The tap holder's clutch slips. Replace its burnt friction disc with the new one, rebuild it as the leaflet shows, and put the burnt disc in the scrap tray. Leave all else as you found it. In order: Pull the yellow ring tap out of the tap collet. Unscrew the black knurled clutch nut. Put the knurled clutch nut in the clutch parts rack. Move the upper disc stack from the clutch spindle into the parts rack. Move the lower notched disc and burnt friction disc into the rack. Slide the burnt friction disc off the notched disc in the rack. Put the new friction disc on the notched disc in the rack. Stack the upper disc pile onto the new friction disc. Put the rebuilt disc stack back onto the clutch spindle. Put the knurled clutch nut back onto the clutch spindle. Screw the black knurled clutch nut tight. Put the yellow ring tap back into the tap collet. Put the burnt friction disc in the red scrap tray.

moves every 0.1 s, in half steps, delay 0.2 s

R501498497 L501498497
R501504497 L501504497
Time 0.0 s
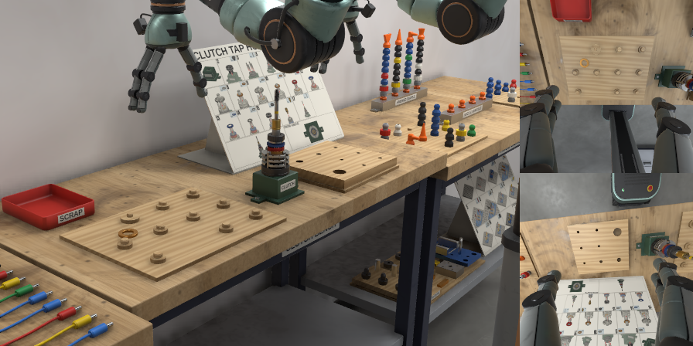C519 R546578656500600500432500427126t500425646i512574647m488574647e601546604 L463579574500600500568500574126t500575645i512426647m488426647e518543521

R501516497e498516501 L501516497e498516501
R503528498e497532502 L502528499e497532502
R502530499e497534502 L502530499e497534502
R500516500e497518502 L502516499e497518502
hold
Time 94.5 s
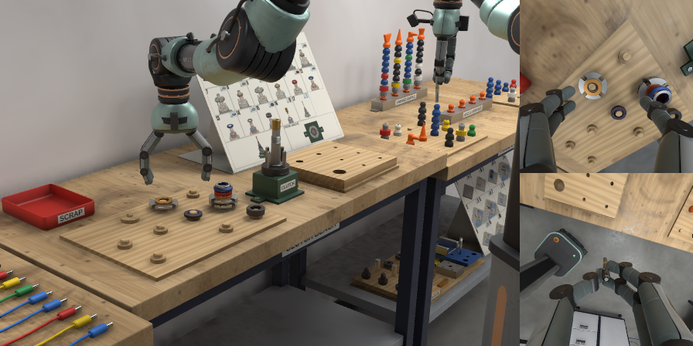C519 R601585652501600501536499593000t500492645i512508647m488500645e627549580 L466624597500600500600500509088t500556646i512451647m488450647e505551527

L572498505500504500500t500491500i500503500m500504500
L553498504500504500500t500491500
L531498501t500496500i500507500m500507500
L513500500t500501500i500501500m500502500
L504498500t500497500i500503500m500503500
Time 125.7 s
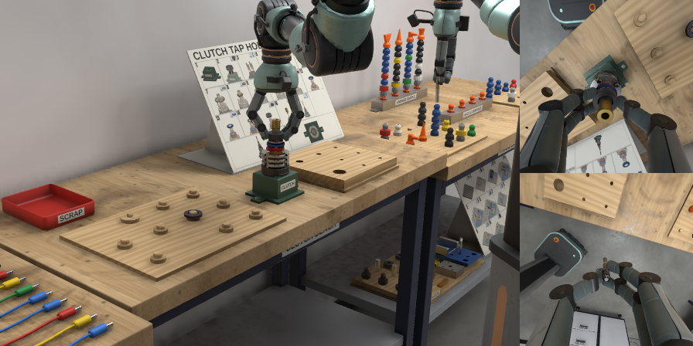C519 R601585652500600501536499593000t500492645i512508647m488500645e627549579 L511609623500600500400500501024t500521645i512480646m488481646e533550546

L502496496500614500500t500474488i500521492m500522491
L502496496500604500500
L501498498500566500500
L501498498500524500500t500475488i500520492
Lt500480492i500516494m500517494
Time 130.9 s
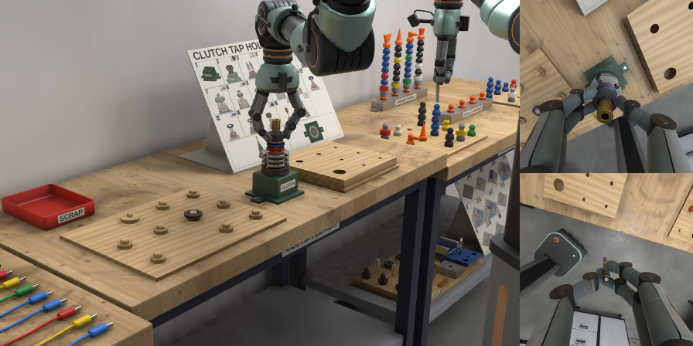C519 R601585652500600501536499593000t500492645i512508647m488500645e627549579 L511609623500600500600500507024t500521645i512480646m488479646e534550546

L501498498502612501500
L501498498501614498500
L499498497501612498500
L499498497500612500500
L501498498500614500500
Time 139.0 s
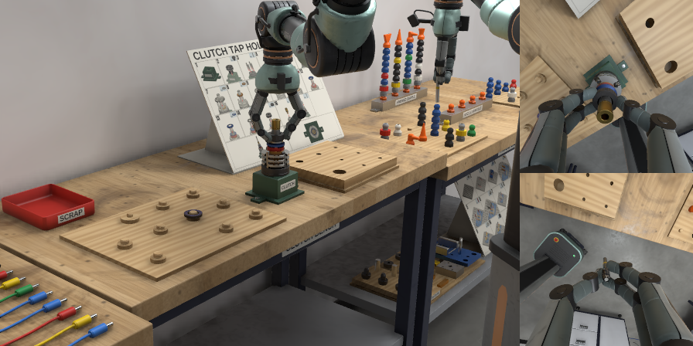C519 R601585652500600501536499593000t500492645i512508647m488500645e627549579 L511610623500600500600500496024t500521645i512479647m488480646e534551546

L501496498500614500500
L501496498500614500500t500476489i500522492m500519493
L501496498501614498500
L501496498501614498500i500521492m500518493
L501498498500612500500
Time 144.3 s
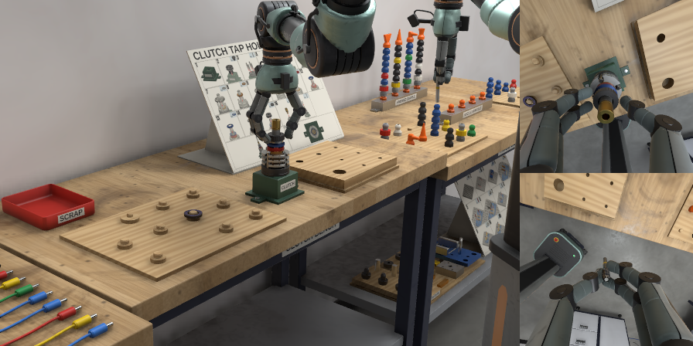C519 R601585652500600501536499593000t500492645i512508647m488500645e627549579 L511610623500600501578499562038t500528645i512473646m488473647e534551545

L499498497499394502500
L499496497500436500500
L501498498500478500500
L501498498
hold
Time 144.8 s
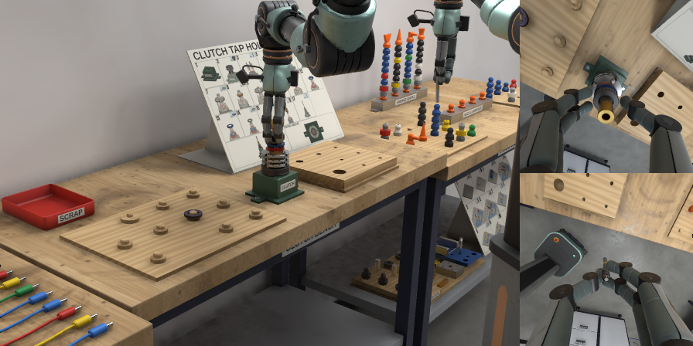C519 R601585652500600501536499593000t500492645i512508647m488500645e627549579 L511610623500600500517500599038t500528645i512473646m488473647e534551546

hold
hold
hold
L500498500
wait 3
Lt500495500i500508500m500505500
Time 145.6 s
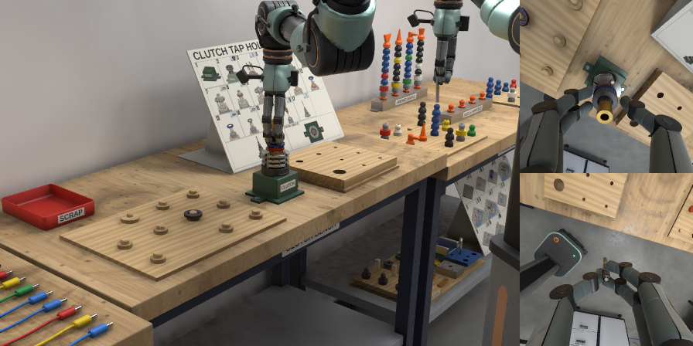C519 R601585652500600501536499593000t500492645i512508647m488500645e627549579 L511610623500600500518500598038t500528645i512473646m488473647e534550546

L500498496500502500500i500510500
L500498496500504500500t500495500i500504500m500505500
L501498498500510500500t500495500m500505500
L501500498500544500500t500500499i500499500m500505500
L502500496501582498500t500494498i500506499m500504499
L502500496501600498500t500484494i500515496m500512496
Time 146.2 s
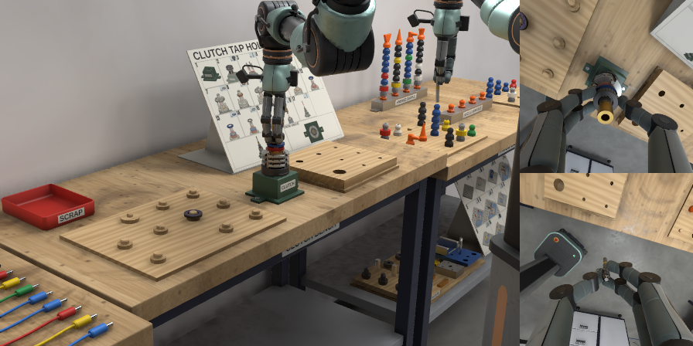C519 R601585652500600501536499593000t500492645i512508647m488500645e627549579 L511610623500600500533500594029t500524646i512477647m488478647e534550546

L501498498500604500500t500476491i500521493m500516494
L501498498502606501500t500479492i500518494m500514495
L501498498502606501500t500479491i500518493m500515494
L501498498500608500500
L501498498500608500500t500478491i500519493m500516494
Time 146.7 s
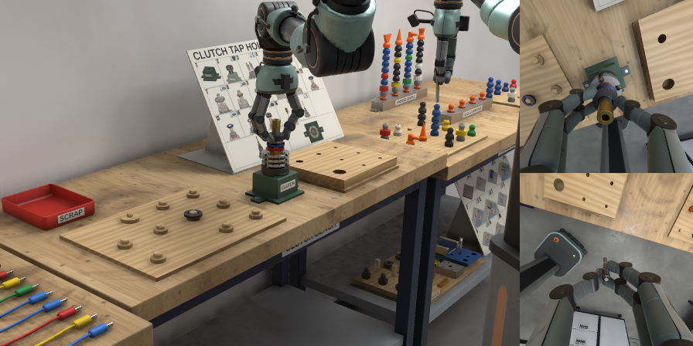C519 R601585652500600501536499593000t500492645i512508647m488500645e627549579 L511610622500600500597500526024t500521645i512479646m488481646e534551546

L501496498501610498500
L501496498501606498500t500477490i500521492m500517493
L501498498500608500500
L501498498500608500500t500476490m500518493
L501496498500608500500t500476489
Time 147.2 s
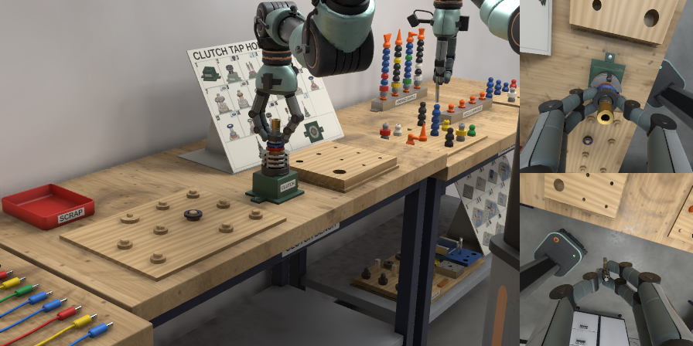C519 R601585652501600501536499593000t500492645i512508647m488500645e627549580 L511610622500600500573500431024t500521645i512480646m488481646e533551546

L501498498500608500500t500475489i500522492
L501498498500606500500i500522491m500519493
L502496496500606500500
L502498496500608500500
L501498498500606500500
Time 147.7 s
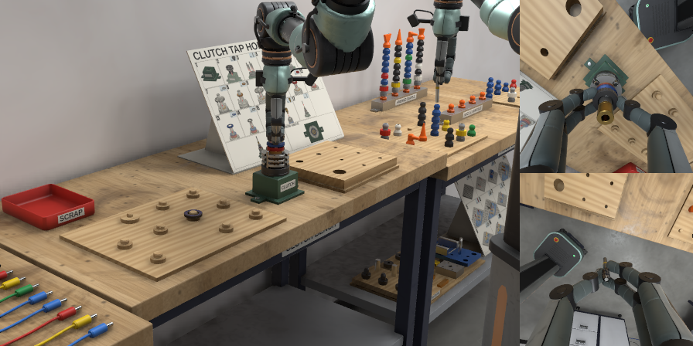C519 R601585652500600501536499593000t500492645i512508647m488500645e627549579 L511610622500600500480500402024t500521645i512480646m488481646e533551546

L501496498500606500500
L502498496500608500500
L502498496500608500500
L502498496500608500500
L501498498500606500500
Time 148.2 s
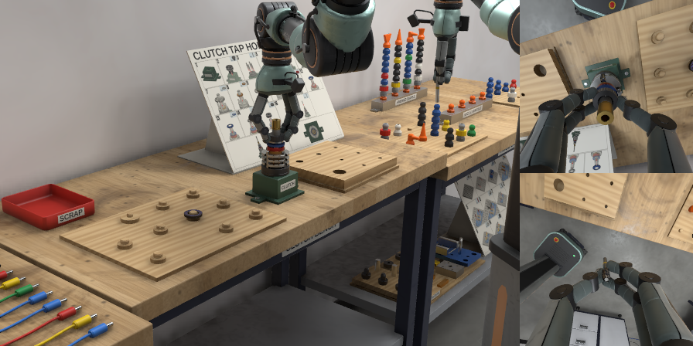C519 R601585652500600501536499593000t500492645i512508647m488500645e627549579 L511610623500600500406500466024t500521645i512480646m488481646e533551546

L501498498500600500500
L502496496500560500500
L500496496500522500500
hold
hold
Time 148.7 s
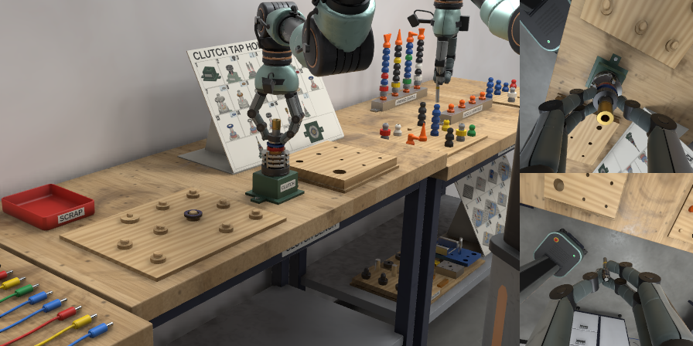C519 R601585652500600501536499593000t500492645i512508647m488500645e627549579 L511610623500600500405500532024t500521645i512480646m488481646e533550546

L500498496500484500500t500481492i500517494m500514495
L500496496500468500500t500493498i500506499m500505499
L502494496500476500500t500501500i500499500m500499500
L501492498t500502500i500498500m500498500
L501482498500502500500t500503500i500497500m500497500
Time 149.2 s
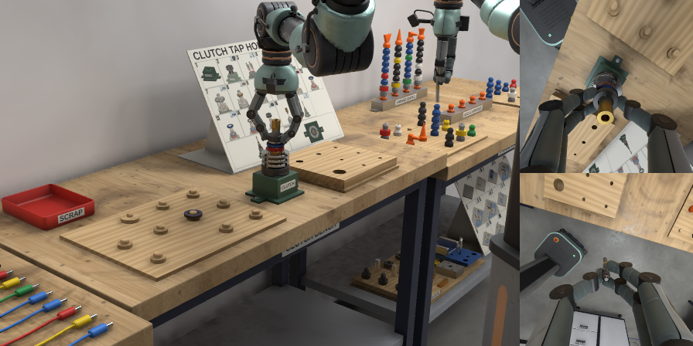C519 R601585652500600501536499593000t500492645i512508647m488500645e627549579 L511610623500600500402500517026t500523645i512479647m488480647e533551546

L501468498500508500500t500503500i500496500m500496500
L501450498500516500500t500508500i500492500m500490500
L499440497500520500500t500506500m500492500
L491446491500514500500
L482466479t500502500
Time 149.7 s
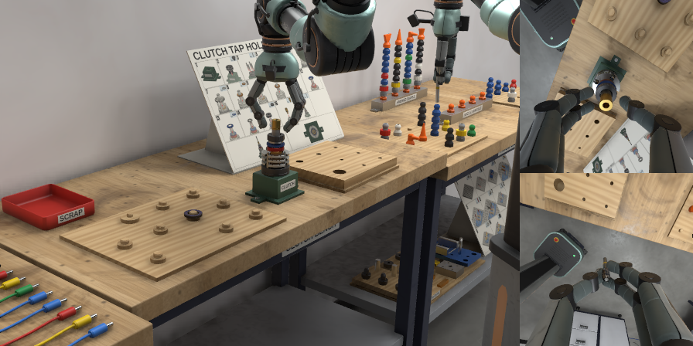C519 R601585652500600501536499593000t500492645i512508647m488500645e627549579 L511600622500600500404500527042t500530645i512471647m488471647e534550546

L464484462500496500500
L449498447500488500500
L440516435500482500500
L437534431500480500500
L439552437500482500500
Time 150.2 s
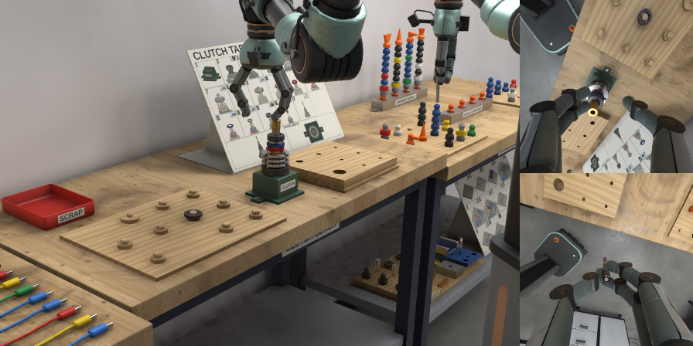C519 R601585652500600501536499593000t500492645i512508647m488500645e627549579 L500597612500600500402500522045t500532645i512469647m488469647e526554537

L445564442500484500500
L448570444500484500500
L448570444500484500500
L449566447500484500500
L450568445500484500500
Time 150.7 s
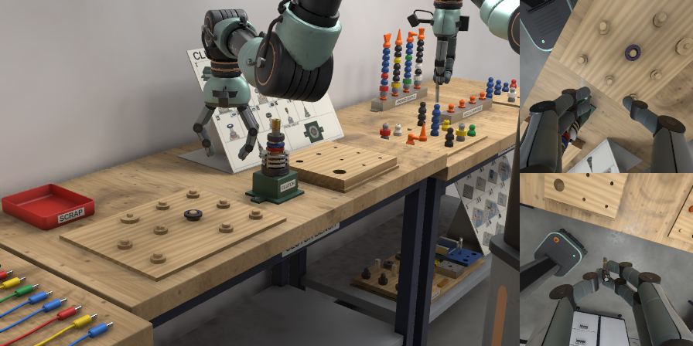C519 R601585652500600501536499593000t500492645i512508647m488500645e627549580 L484615596500600500400500506045t500532645i512469647m488469647e513556522

L454564450500486500500
L459556455502488501500
L471538466501492503500
L484522480499494502500
L494510490
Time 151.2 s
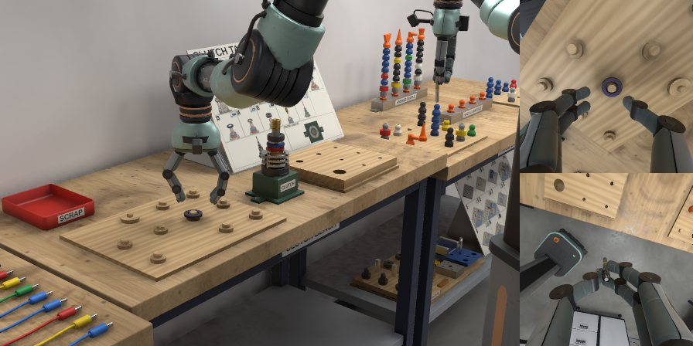C519 R601585652501600501536499593000t500492645i512508647m488500645e627549580 L472631583500600500400500493045t500532645i512469647m488469647e507554514

hold
hold
hold
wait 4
Rt500512494i500487494m500494497 L504504500502500501500
Rt500519490i500481491m500489494 L504512500
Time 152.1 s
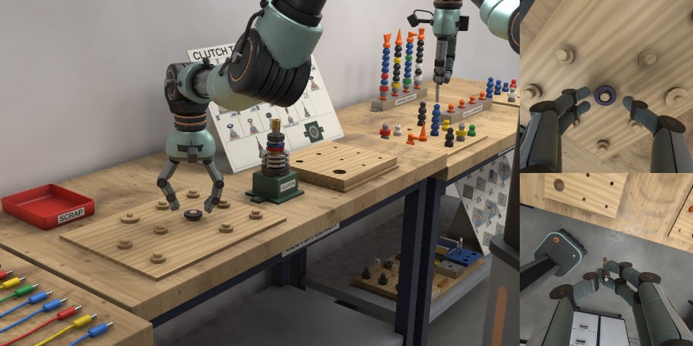C519 R601585652501600501536499593000t500492645i512508647m488500645e627549580 L471633582500600499400500492045t500532645i512469647m488469647e506554514

Rt500519489i500480490 L504516497
L501514498
Rm500490494 L501508498
Rt500512494i500483492m500494497
Rt500505498i500488495m500498499
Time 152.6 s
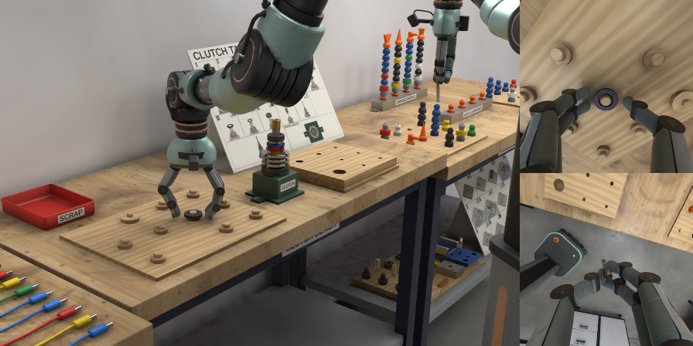C519 R601585652501600501536499593000t500495644i512508647m488499644e627549580 L471637582500600500400500492045t500532645i512469647m488469647e507555515

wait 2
Rt500507497m500498499
hold
R503498499
hold
L503498499
R504498497
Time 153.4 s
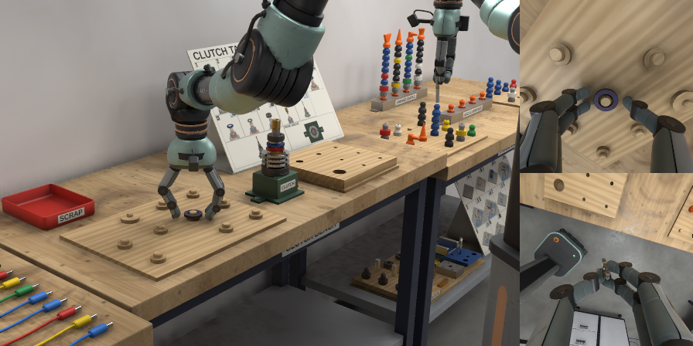C519 R601585652501600501536499593000t500493645i512508647m488500644e627549580 L471637582499600500400499492045t500532645i512469647m488469647e507555515

hold
L501498498t500492500i500509500m500508500
Lt500488500i500513500m500512500
Lt500488500m500512500
Lt500498499i500503499m500503499
Lt500495498i500504498m500503498
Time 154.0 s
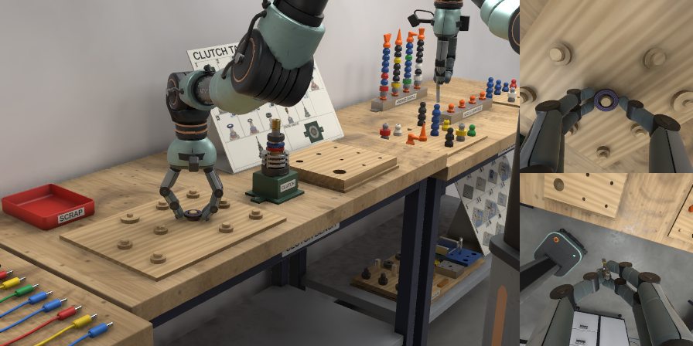C519 R601585652501600501536499593000t500493645i512508647m488500644e628549580 L471637582499600500400499492028t500523646i512478647m488478647e507555515

Lt500491496i500507497m500506497
L501492498t500490497
L501482498t500490497i500508498m500507499
L505468498
L512454500503500499500
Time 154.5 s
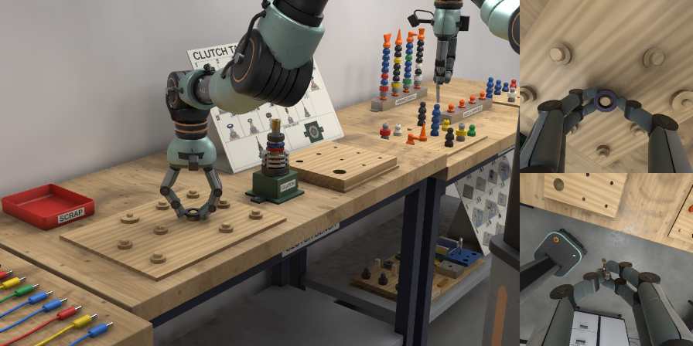C519 R601585652501600501536499593000t500493645i512508647m488500644e628549580 L471635582499600500400499492026t500522645i512479646m488479646e507555514

L521438503504500500500m500507498
L532424504507500504500
L538412505509500505500
L543408505509500505500
L542408507509500505500
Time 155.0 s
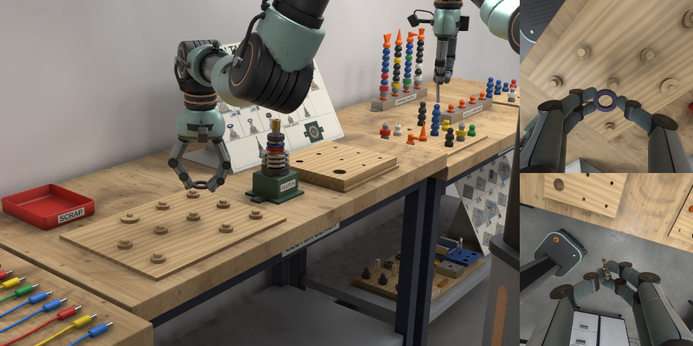C519 R601585652501600501536499593000t500493645i512508647m488500644e628549580 L477618584497600505400498492026t500522645i512479646m488479646e507555506

L542410507507500504500
L542410507507500504500
L544408508510500503500
L540412506510500503500
L537422504507500504500
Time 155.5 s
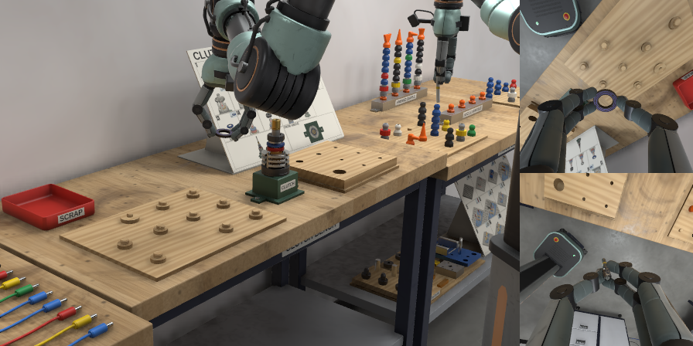C519 R601585652501600501536499593000t500493645i512508647m488500644e627549580 L489592586493599514401494491026t500522645i512479646m488479646e509556503

L530436503505500503500
L520460502
L511476501502500501500
hold
hold
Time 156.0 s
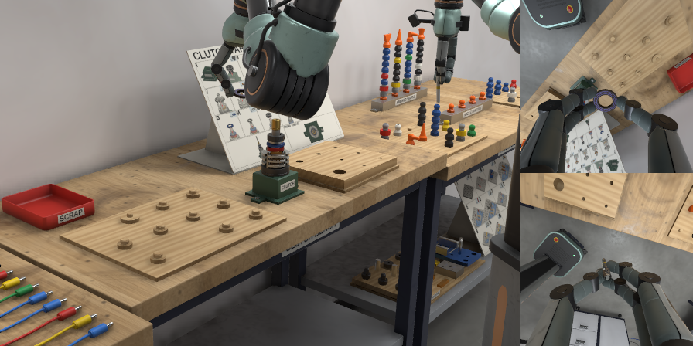C519 R602585652500600501536499593000t500493645i512508647m488500644e627549580 L495578587490598518401492491026t500522645i512479646m488479646e513557507

hold
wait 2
B500500506
B500500518
B500500531
B500500542
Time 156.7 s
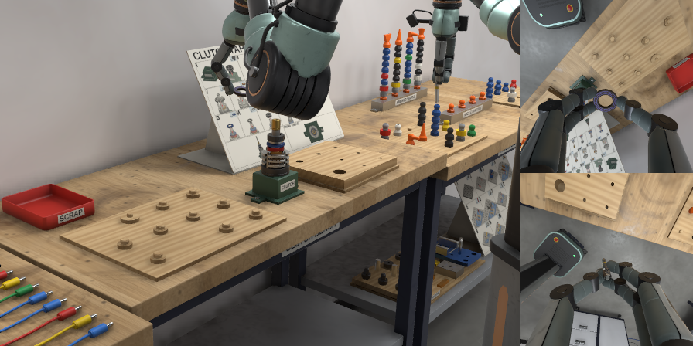C519 R598585652500600501534499594000t500493645i512508647m488500644e626549580 L493578585490598518401492489026t500522645i512479646m488479646e513557505

B500500552
B500500561
B500500567
B500500572
B500500575
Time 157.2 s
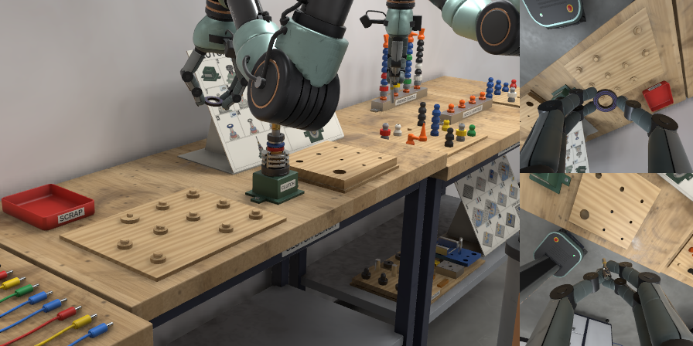C519 R568585649500600501514499599000t500493645i512508647m488500644e610549584 L480578561486598516405492468026t500522645i512479646m488479646e515557486

B500500574
B500500573
B500500570
B500500564
B500500553
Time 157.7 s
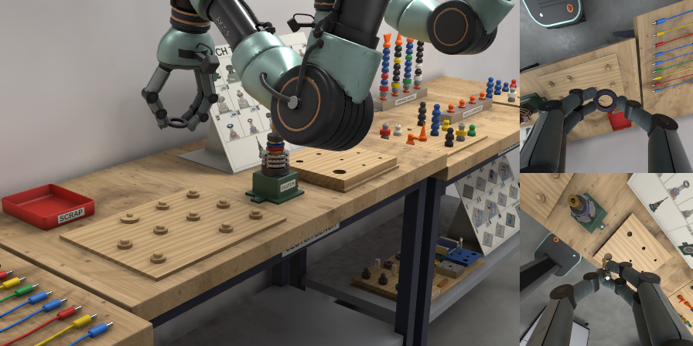C519 R530585634500600501486499599000t500493645i512508647m488500644e588549584 L470578525482598511418492443026t500522645i512479646m488479646e525557463

B500500544
B500500534
Rt500506498i500487494 B500500523
B500500510
hold
